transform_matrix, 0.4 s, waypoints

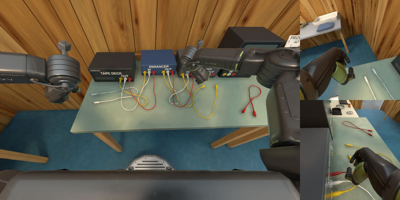R 591 -296 880, 46 -11 -88, -47 -87 -14, 7, tips 17 31 106, 18 63 108, 7 43 74, -10 40 66, -21 39 60. L 385 339 979, 39 7 -92, 19 -98 0, 7, tips 17 -31 106, 18 -63 108, 6 -44 74, -10 -40 66, -22 -39 60. Base. Head 0 54. Camera 96 1 1327, 59 0 -81, 0 -100 0
right matrix: 0.754 -0.469 0.459 0.591 -0.478 -0.872 -0.105 -0.296 0.450 -0.140 -0.882 0.880; gripper: 0.007; thumb: 0.017 0.031 0.106; index: 0.018 0.063 0.108; middle: 0.007 0.043 0.074; ring: -0.010 0.040 0.066; little: -0.021 0.039 0.060
left matrix: 0.900 0.186 0.395 0.385 0.172 -0.982 0.072 0.339 0.401 0.004 -0.916 0.979; gripper: 0.007; thumb: 0.017 -0.031 0.106; index: 0.018 -0.063 0.108; middle: 0.006 -0.044 0.074; ring: -0.010 -0.040 0.066; little: -0.022 -0.039 0.060
base: 0.000 0.000 0.000
head: 0.001 0.941

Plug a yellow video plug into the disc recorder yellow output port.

right matrix: 0.511 -0.824 0.244 0.561 -0.756 -0.566 -0.329 -0.310 0.409 -0.016 -0.912 0.875; index: 0.017 0.062 0.108; ring: -0.010 0.041 0.066; little: -0.021 0.039 0.059
left matrix: 0.900 0.186 0.395 0.385 0.173 -0.982 0.070 0.339 0.401 0.005 -0.916 0.979; thumb: 0.017 -0.032 0.106; index: 0.018 -0.063 0.107
head: -0.001 0.941
